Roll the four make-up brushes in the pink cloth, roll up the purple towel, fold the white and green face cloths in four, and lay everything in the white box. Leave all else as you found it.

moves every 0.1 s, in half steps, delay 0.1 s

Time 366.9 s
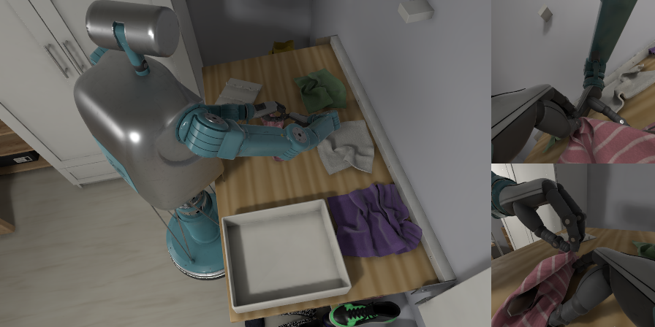C557 R514783467432571480468496595091t515494624i521600626m504600625e517718407 L513764470553584513421555471000t515456622i520442624m504445624e398745479

hold
hold
hold
hold
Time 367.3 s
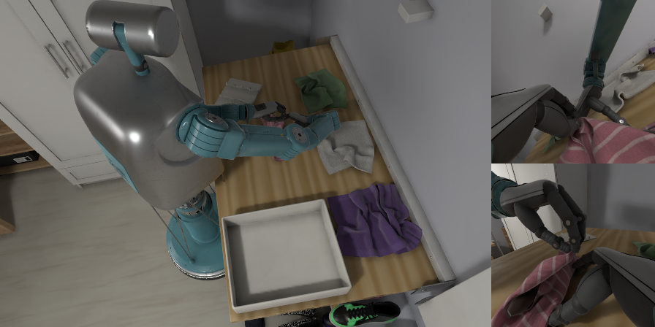C557 R514783467432571480468496595091t515494624i521600626m504600625e517718407 L513764470553584513421555471000t515456622i520442624m504445624e398745479

L503502501e503498509
L505506502e507496514
L507510502e509496514
Ri500500499 L507510502e508496510
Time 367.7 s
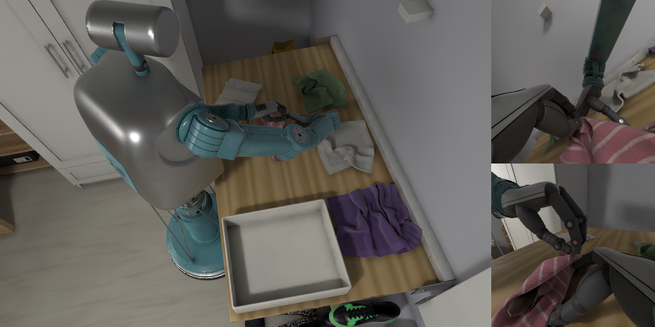C557 R514783467432571480468496595091t515494624i521600626m504600625e517718407 L514765470553584513421555471000t515456622i520442624m504445624e399744481

L507510502e506496506
L507508502
L507510502
L507510502e506498506
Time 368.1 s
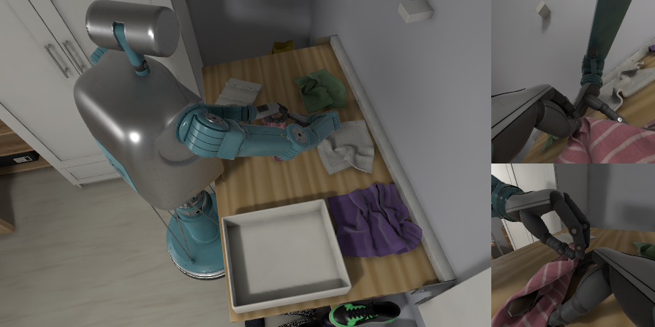C557 R514783467432571480468496595091t515494624i521600625m504600625e517718407 L515767471553584513421555471000t515456622i520442624m504445624e400743481

Ri500500501 L507510502e508496512
Rm499500500 L504512501e508494512
L504510501e507496508
L503510501e504498505
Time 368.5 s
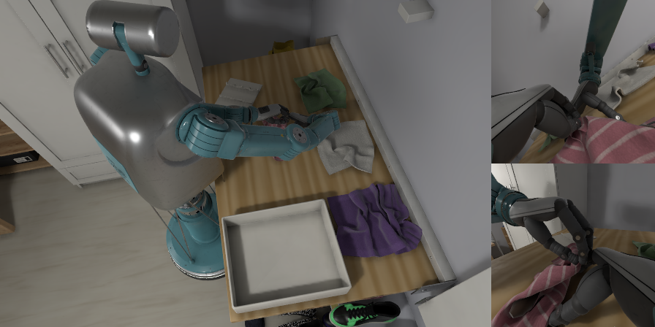C557 R514783467432571480468496595091t515494624i521600626m504600625e517718407 L516769471553584513421555471000t515456622i520442624m504445624e402742483

L503512501e503500501
L503512501498500501500t503484493i500512495m500505498e505498502
L503514501499500503500t502486494i500511496m500504498e506496506
R500500500500500500500 L500500500500500500500t503483493i500513495m500505498
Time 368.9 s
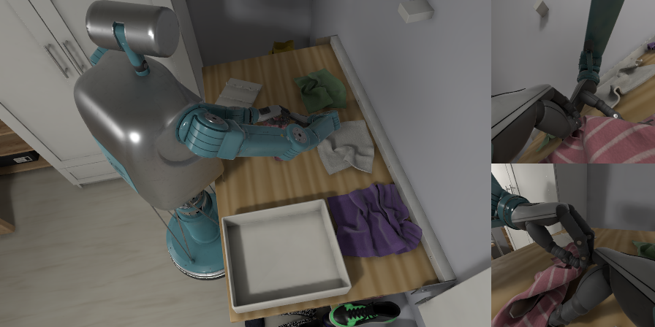C557 R514783467432571480469496595092t515494624i521600626m504601625e517718407 L517771471553584513421555471000t515456622i520442624m504445624e403742484

L499498503t503481491i500514494
Rm499499500
Ri501500499 L501500502499500503500m500506497
hold
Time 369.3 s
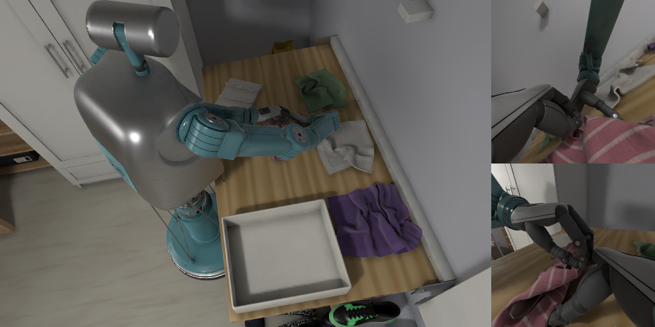C557 R514783467432570480469496595091t515494624i521600626m504600625e517718407 L516771471553584513421555471000t516456622i522443624m504445624e403742484

hold
Rm500499501
hold
Ri500500501 L501502502
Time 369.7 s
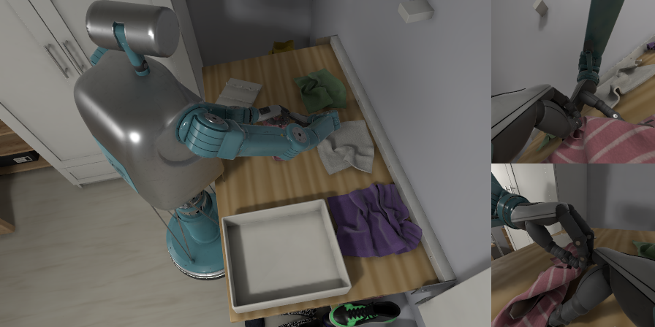C557 R514783467432571480469496595091t515494624i521600625m504600626e517718407 L516770471553584512421554471000t516456622i522443624m504446624e403742485

R502502499 L499502498
R504500501 L498504494
R511500502501500497500 L499506490499500503500
R514498503503500497500m499499500 L497506486t502482492
R517496505503498497500 L498508488499500504500t501489496i499509497m501503499e507498502
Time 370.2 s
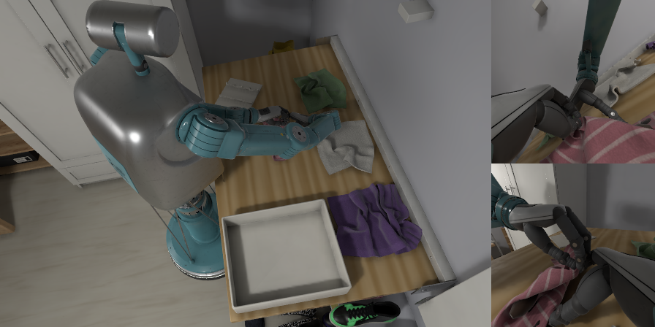C557 R516783467433572481468496595091t515494624i521600626m504599626e517718409 L516772469552585512420553471000t516456622i522443624m503446624e403742483

R517496505502498495500 L500510494499500504500t501495498i499505498m501501500e512494509
R518498504m500500499 L504514501498500505500e515492512
R518500502501500496500 L504518501498500505500t501494498i499506498e515492512
R518498504501500496500m501501500 L504518501498500507500m500502499e515490512
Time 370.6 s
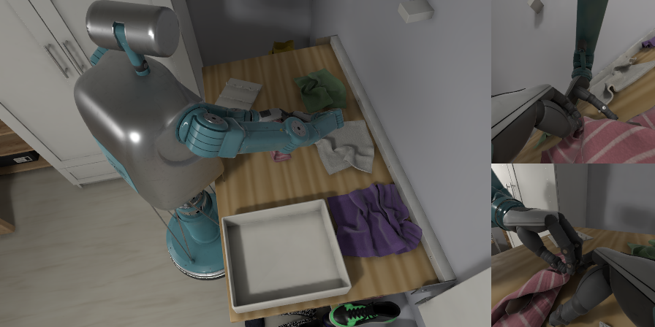C557 R519782468435573481468495595091t515494624i521600626m503599625e516715414 L516774468549586512419550471000t516456622i521443624m504445624e405741485

R516496503501500496500 L504518501496500508500e517490511
R509494501e492484531 L504514501496500508500e517488513
L502512499497500510500e515490514
Re494494513 L502506499e510492509
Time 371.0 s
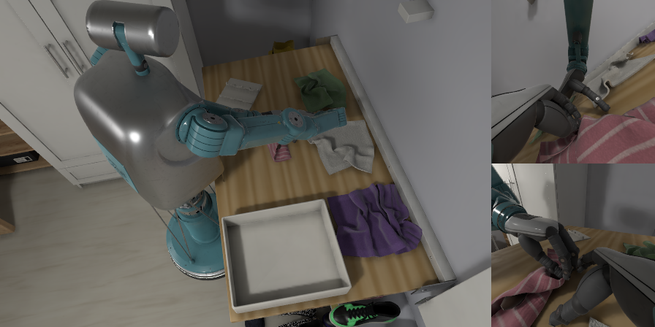C557 R522782468436575482468496595091t515494624i521600626m504600626e514711422 L517778468544589510416545469000t516456623i521443625m504445624e409739488

hold
hold
L500500500
hold
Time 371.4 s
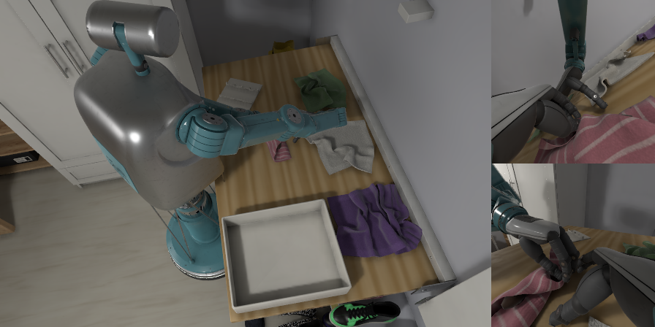C557 R522782468436575482468496595091t515494624i521600626m504600626e514712421 L517778468543590509415544469000t516456623i521443625m504445624e409738488

hold
hold
hold
hold
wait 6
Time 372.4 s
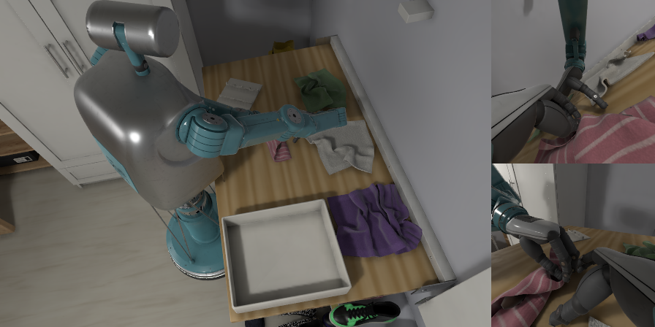C557 R522782468436575482468496595091t515494624i521600626m504600626e514712421 L517778468543590509415544469000t516456623i521443625m504445624e409738488

hold
hold
hold
hold
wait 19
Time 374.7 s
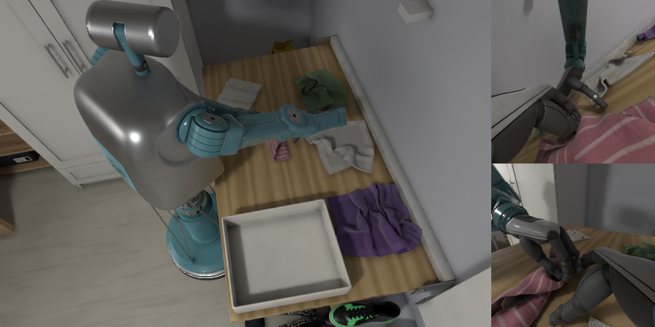C557 R522782468436575482468496595091t515494624i521600626m504600626e514712421 L517778468543590509415544469000t516456623i521443625m504445624e409738488

hold
hold
hold
hold
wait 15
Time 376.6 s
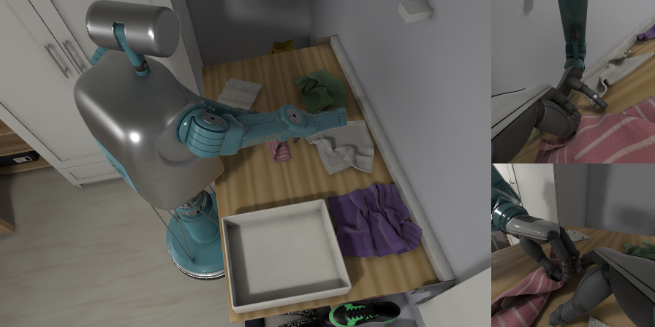C557 R522782468436575482468496595091t515494624i521600626m504600626e514712421 L517778468543590509415544469000t516456623i521443625m504445624e409738488

hold
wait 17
R506502504502500495500e518514455
R506498504504500488500e531524415
R508492499507498483500
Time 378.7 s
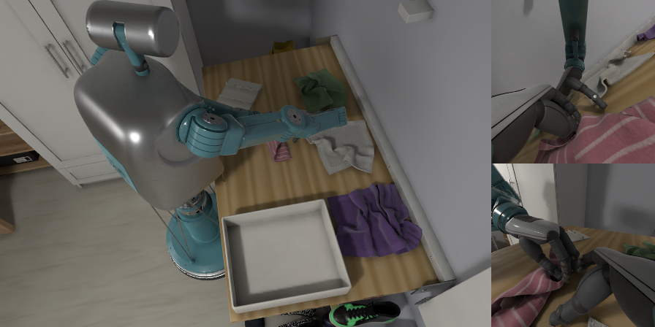C557 R523782469439578482467496594091t515494624i521600626m504600626e517714413 L517778468543590509415544469000t516456623i521443625m504445624e409738488

R513486502509500478500
R520484503508500476500
R525480504507500478500
R527478503506498481500
